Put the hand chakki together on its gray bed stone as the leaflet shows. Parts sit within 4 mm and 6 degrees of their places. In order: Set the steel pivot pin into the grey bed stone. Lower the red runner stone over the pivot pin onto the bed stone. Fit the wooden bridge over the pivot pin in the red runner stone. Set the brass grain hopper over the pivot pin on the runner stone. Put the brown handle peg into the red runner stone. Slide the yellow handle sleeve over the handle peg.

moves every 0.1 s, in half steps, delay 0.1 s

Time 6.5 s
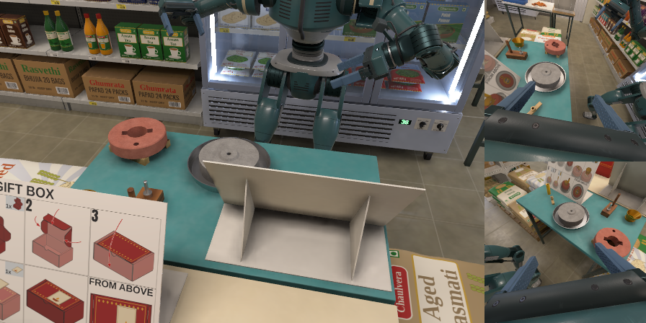C538 R454610563534566433422481441110e446620656 L561607477419552526534505594110e647613515

hold
B501498503
B503494511
B505488522
B507483532
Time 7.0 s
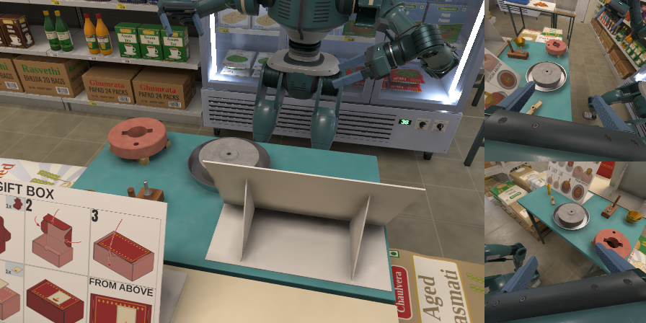C538 R453610560536566434423481439110e444620654 L562607477418552525532505595110e647613516

B510478541
B512473549
B514469556
B516467561
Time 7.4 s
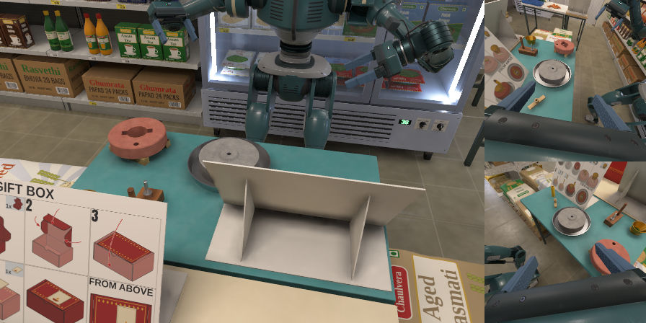C538 R449610545544566440432481429110e430620639 L569607477416552513518505598110e647613526

B517467563
B516466563
B516467562
B515469559
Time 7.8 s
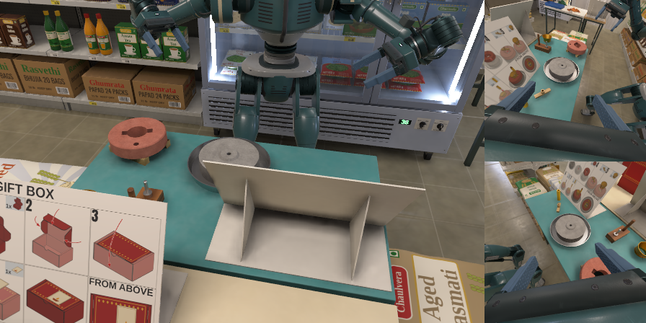C538 R448610521555566449447481417110e410620610 L578607478415552497499505600110e646613541

B514471554
B512474548
B510479540
B507484531
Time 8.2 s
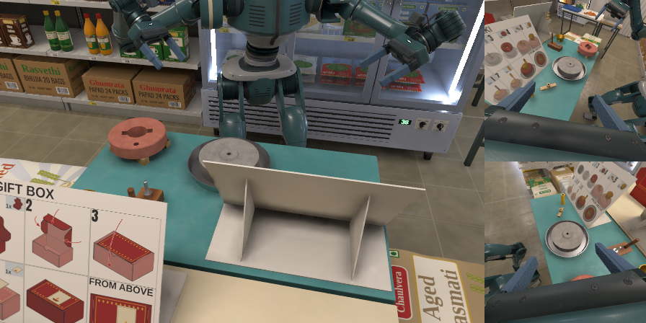C538 R450610502563566459461481410110e398620582 L585607481416552483483505598110e642613554

B504489521
B502495510
hold
hold
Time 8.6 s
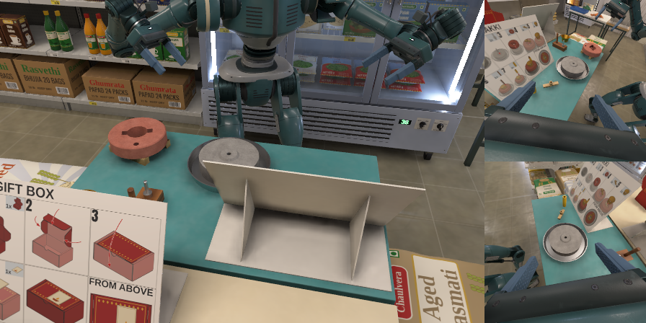C538 R451610496565566462466481408110e395620571 L588607482418552479478505597110e640613559

hold
hold
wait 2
R500502500 L500502500
R500512500e500512500 L500512500e500512500
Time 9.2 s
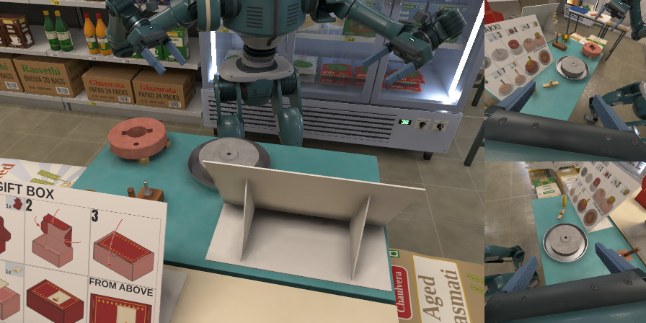C538 R452610496565566462466481408110e395620571 L588607482417552479478505597110e640613559

R500526500e500528500 L500526500e500528500
R500540500e500540500 L500540500e500540500
R500550500e502546504 L500550500e500546503
R500552500e502546504 L500552500e500546503
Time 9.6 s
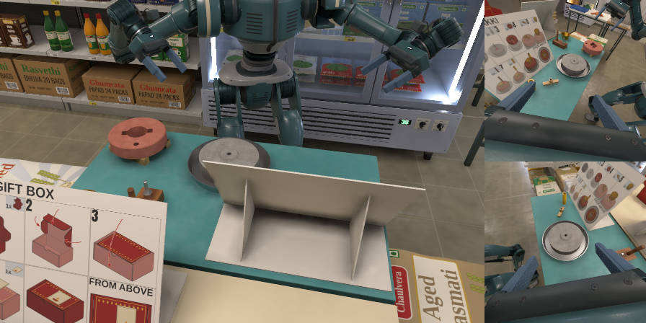C538 R451617496565566462466481408110e395626571 L588614482417552479478505597110e640619559

R500544500e502542501 L500544500e500542500
R500540500e500540500 L500540500e500540500
R500540500e500540500 L500540500e500540500
R500538500e498540499 L500538500e500540500
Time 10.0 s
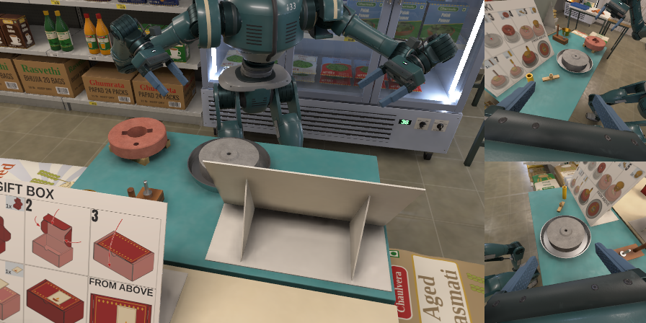C538 R451627496565566462466481408110e395636572 L588624482417552479478505597110e640628560

R500528500e498534493 L500528500e501536496
R500512500e498518493 L500512500
L500502500
hold
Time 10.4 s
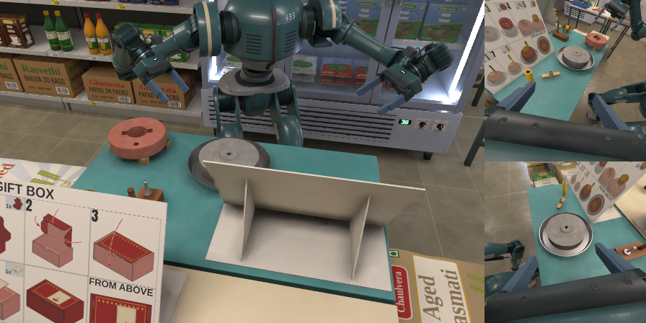C538 R452632496565566462466481408110e395643571 L588629482417552479478505597110e640636559

hold
hold
R494500478502510501460
R489498455504520501460
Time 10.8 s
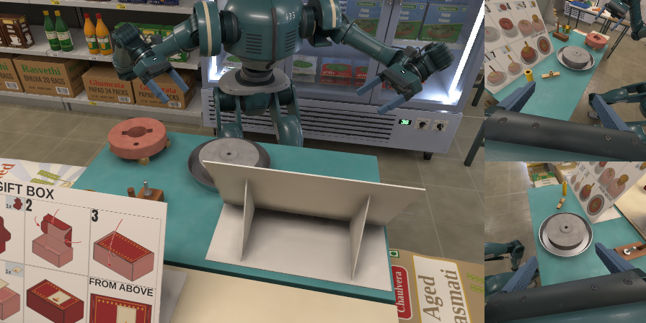C538 R451632496564566462465481408110e395642571 L588629482417552479478505597110e640635559

R487498443504524501460
R485500442504528501460
R484500441504532501460
R483502438504534501461
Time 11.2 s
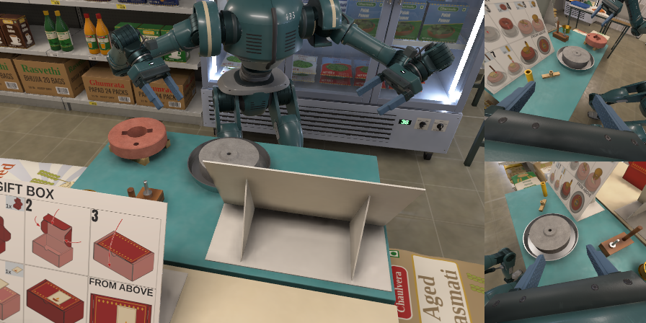C538 R448632483555568452448484416074e393636566 L588629482417552479478505597110e640635559

R482504437506534499500
R483506438506534499500
R484508441506534499500
R483510443506534499500
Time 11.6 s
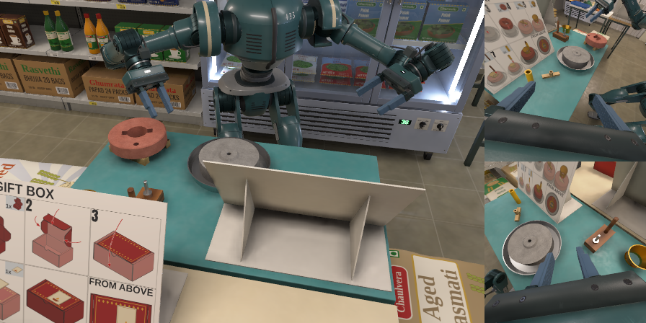C538 R445633469542571443428488432040e390627561 L588629482417552479478505597110e640635559

R483512445506534499500
R485516447504534498500
R485520447505534496500
R485524447505534496500
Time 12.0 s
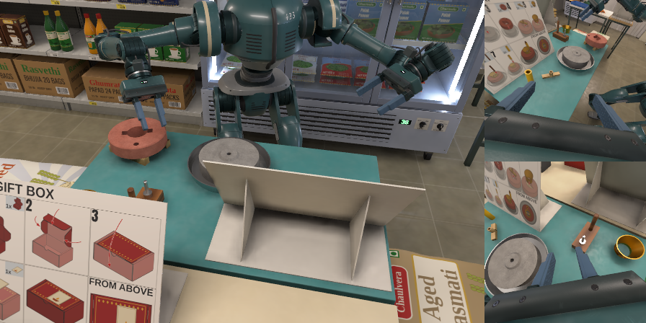C538 R441636457528573437413492452040e390617554 L588629482417552479478505597110e640635559

R485530449504534498500
R487534453504534498500
R486540458504534495500e517454460
R488544462504532495500e518462461
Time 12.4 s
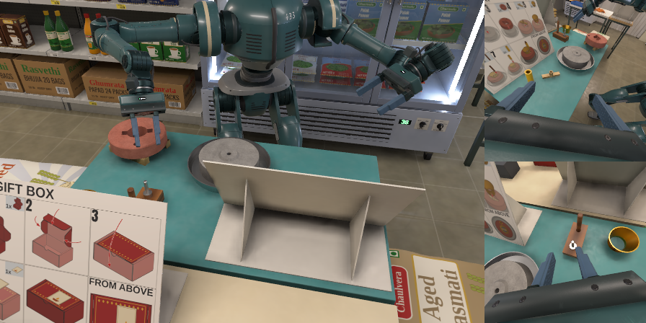C538 R439643446513575435403496475040e392604546 L588629482417552479478505597110e640635559

R491544468502528497500e518474461
R495540476501522498500e518482466
R495538484501518498500e517484470
R497530488501514498500
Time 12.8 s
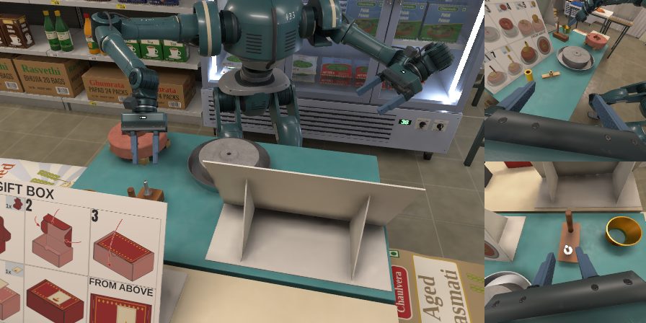C538 R437652439503576435400499495040e396597538 L588629482417552479478505597110e640635559

R499518494501508498500
hold
hold
hold
R499508494
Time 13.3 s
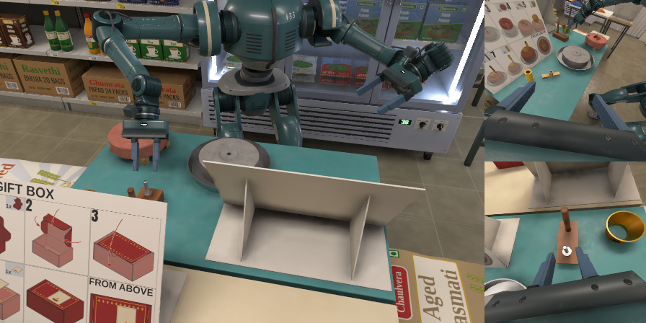C538 R437656438500577436400500500040e398595535 L588629482417552479478505597110e640635559

R499518487501502498500
R499526482
R501530478e518488476
R501532478498500499500e523482472
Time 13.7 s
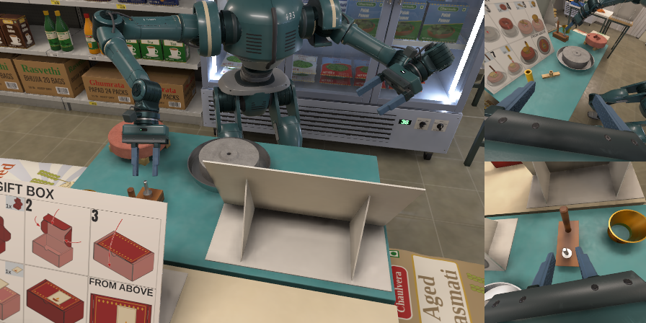C538 R437659436500577436400501501040e399594532 L588629482417552479478505597110e640635559

R498530479e523482472
R497524483e519486477
R498518489e516490482
R499508494
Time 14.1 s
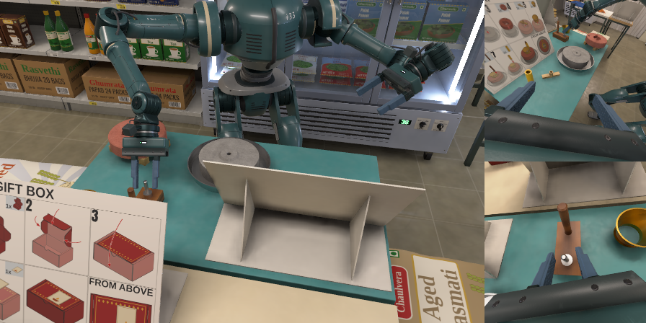C538 R437666431500577436400501501040e404591526 L588629482417552479478505597110e640635559

R501502498
hold
R500500500500500500460
hold
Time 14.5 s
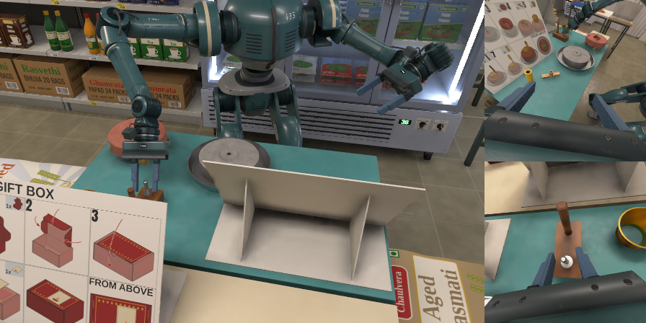C538 R437667431500577436400501501040e405590525 L588629482417552479478505597110e640635559

hold
hold
hold
hold
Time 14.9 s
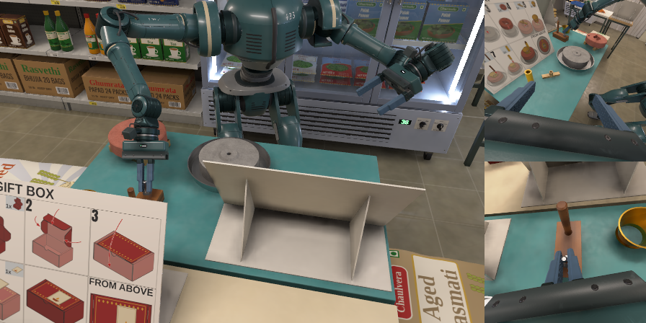C538 R437667431500577436400501501010e405590525 L588629482417552479478505597110e640635559

hold
hold
R500486500
R500472500
R502460501500498500500
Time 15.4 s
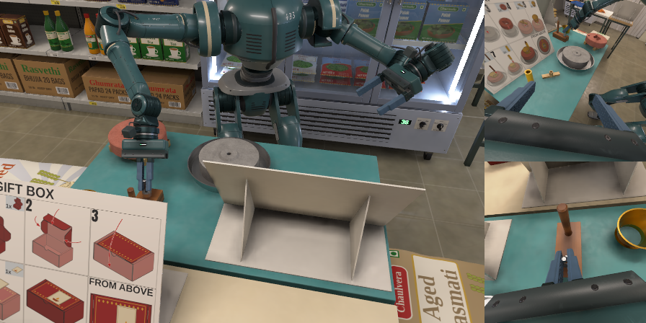C538 R437665431500577436400501501009e405590525 L588629482417552479478505597110e640635559

R505454504500496500500
R518448513500492500500
R534446525500488500500
R558454540500484500500
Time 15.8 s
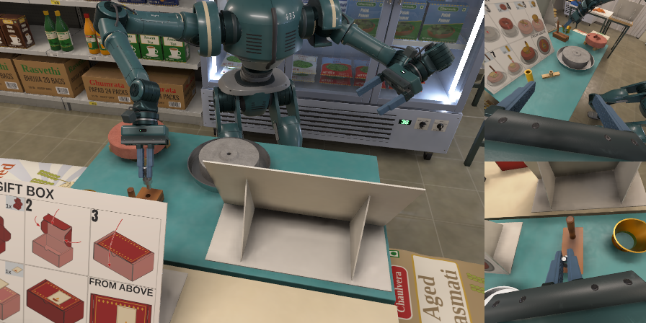C538 R440655433503577436400501496009e403587529 L588629482417552479478505597110e640635559

R575468553502480501500
R585484560502476501500
R590494564500474500500
R591504565500476500500
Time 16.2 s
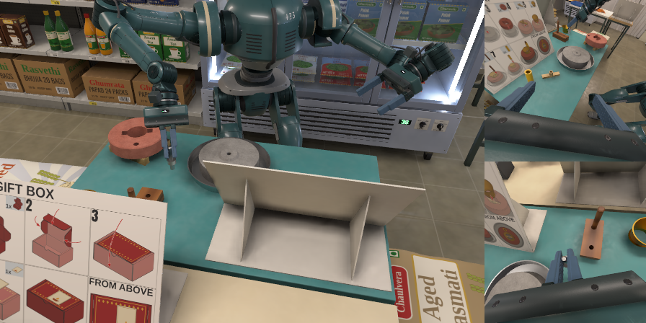C538 R456648445513577437402500480009e401585533 L588629482417552479478505597110e640635559

R591508565500476500500
R590512564501476498500
R585512560501476498500
R571512552500480500500
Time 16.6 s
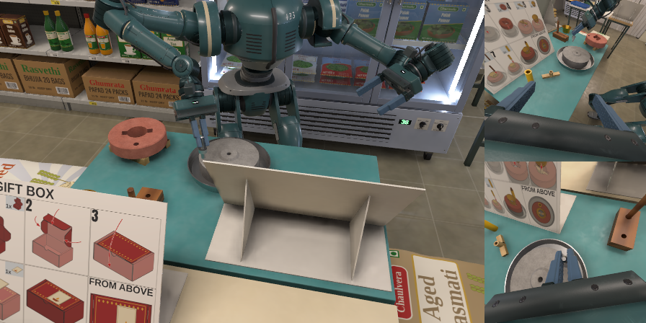C538 R476650459524577441407501463009e403583531 L588629482417552479478505597110e640635559

R560512544500486500500
R553512539500488500500
R548512536500488500500
R529506521
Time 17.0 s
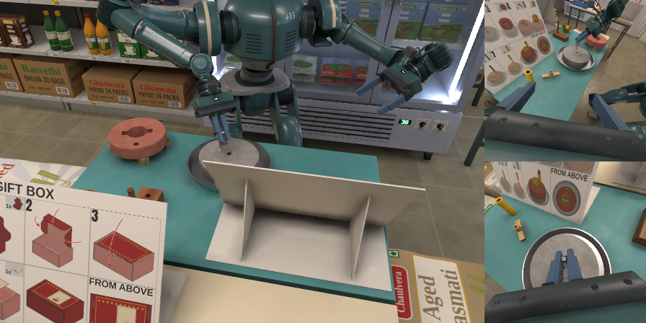C538 R489653469531577444412500452009e408580526 L588629482417552479478505597110e640635559

hold
hold
hold
hold
hold
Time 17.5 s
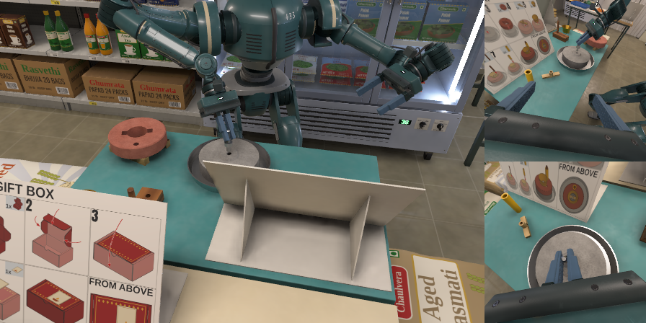C538 R492653470532577444413501451009e410580525 L588629482417552479478505597110e640635559

R502502501
R502504504
R501506506
R501508506
R500512503
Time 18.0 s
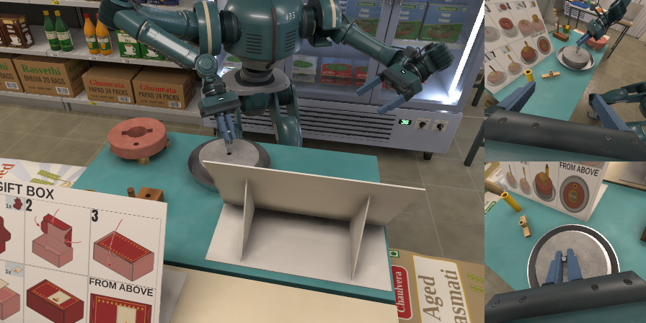C538 R492654471532577444413500451009e410580524 L588629482417552479478505597110e640635559

R500512500
R500510500
R500508500
R500510500
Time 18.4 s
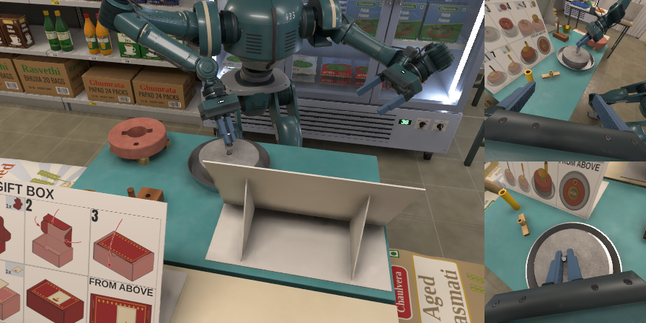C538 R492656471532577444413500451009e410581523 L588629482417552479478505597110e640635559

R502512501
R502510501
R500510500
R500510500
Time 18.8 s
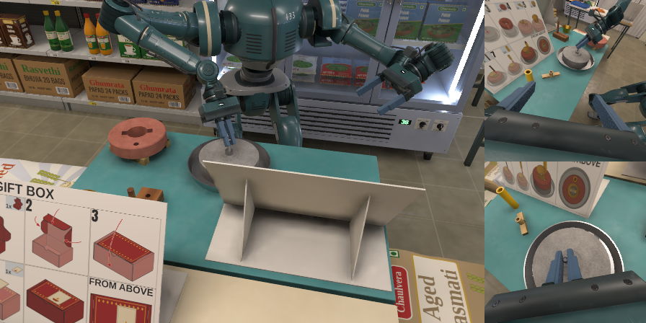C538 R492659471532577444413500451009e411582522 L588629482417552479478505597110e640635559

R500512500
R500512500
R502510501
R502508501
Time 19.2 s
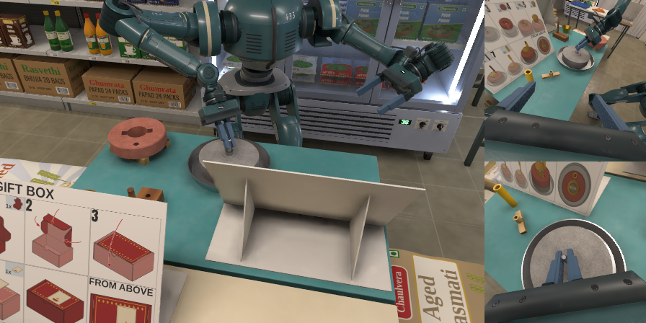C538 R492661471532577444413500451009e411584521 L588629482417552479478505597110e640635559

hold
R503504500501498498500
hold
hold
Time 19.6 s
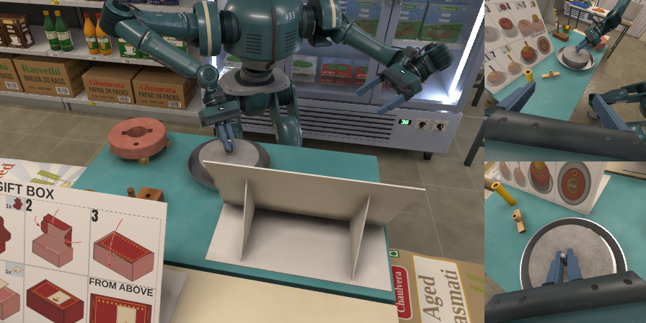C538 R492662472532577444413500451009e411584521 L588629482417552479478505597110e640635559

R500500500500500500500
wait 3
R500500500500500500521
hold
hold
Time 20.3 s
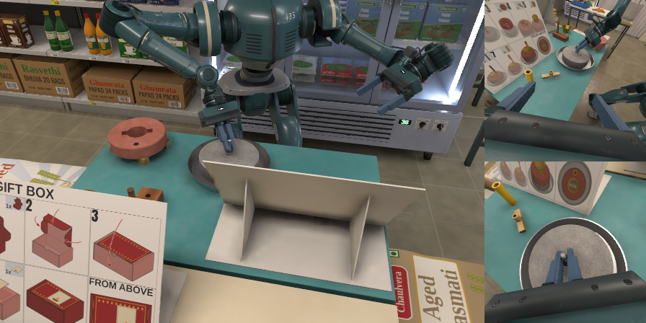C538 R492662472532577444413500451013e411585521 L588629482417552479478505597110e640635559

R500500500
hold
hold
R499496502
R498484506
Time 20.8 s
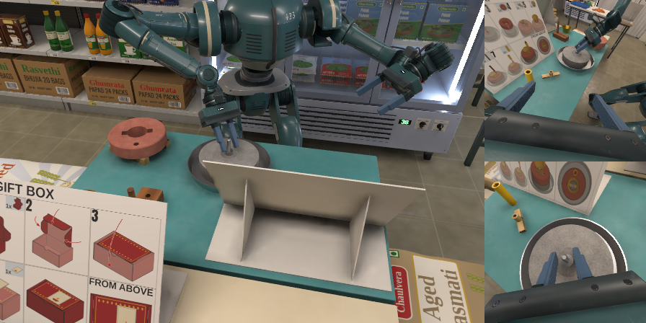C538 R492662472532577444413500451030e411585521 L588629482417552479478505597110e640635559

R495470511
R491456518503500500500
R482446521506498502500
R462448522508494506500
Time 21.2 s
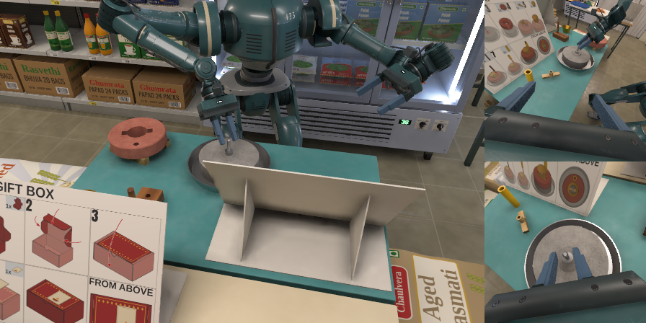C538 R491656474532577445413501451030e408582526 L588629482417552479478505597110e640635559

R442458522513490509540
R419472522519486511540e440556575
R402488522522482514540e437600573
R396504520523478517540
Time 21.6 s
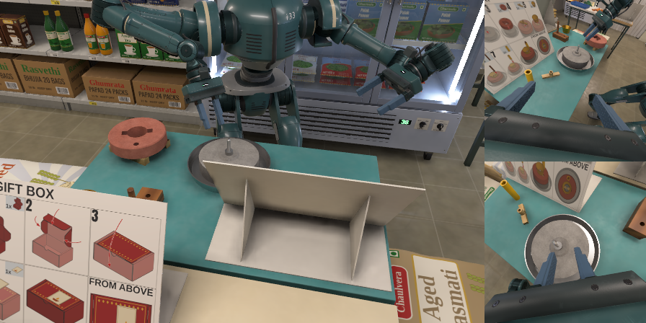C538 R478646479531583454417500445040e397587541 L588629482417552479478505597110e640635559

R395512517523478519535
R394518516525478521500
R391522517525478521500
R388524514521480523500
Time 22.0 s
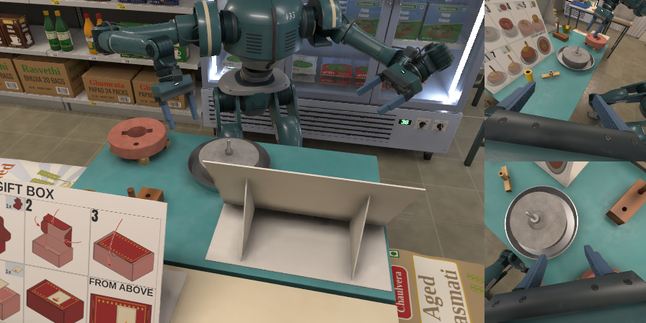C538 R455648482526593473427500431076e390612550 L588629482417552479478505597110e640635559

R387526511519480524500e502532511
R388528510519480524500e500516510
R396526510516484522500e500512510
R412524508511488518500
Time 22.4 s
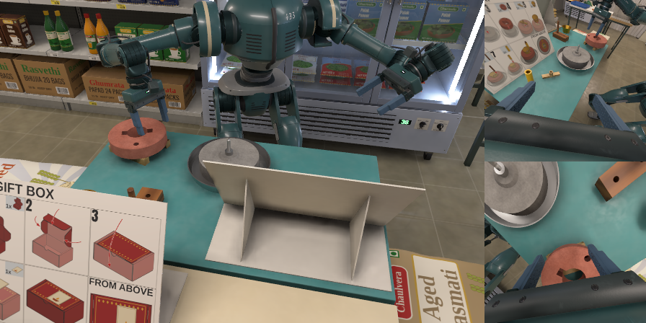C538 R431653485514599490439500420084e391622553 L588629482417552479478505597110e640635559

R425520504510490517500
R429520505509490514500
R442516505506492512500
R469508502
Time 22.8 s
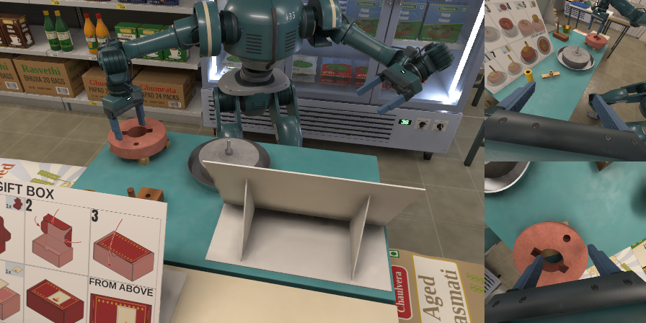C538 R414658486503600498447500415084e391625555 L588629482417552479478505597110e640635559

hold
R499500502502500501500
hold
R498504499
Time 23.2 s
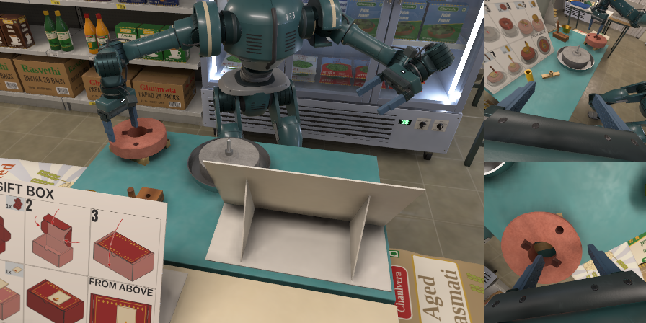C538 R410659487500600500448500414084e391625556 L588629482417552479478505597110e640635559

R494514495
R492526494
R494536495
R495542496
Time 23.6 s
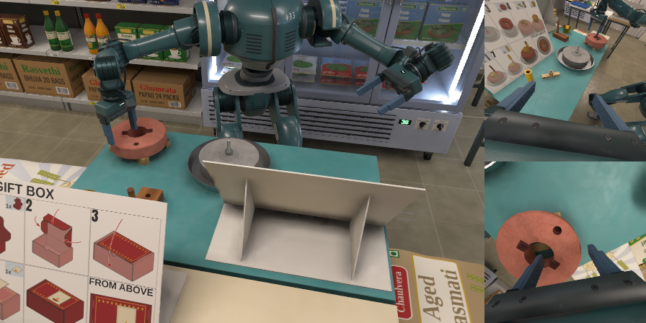C538 R409662486500600500448500414084e391625556 L588629482417552479478505597110e640635559

R497544498
R498540499
R500530500
R500520500
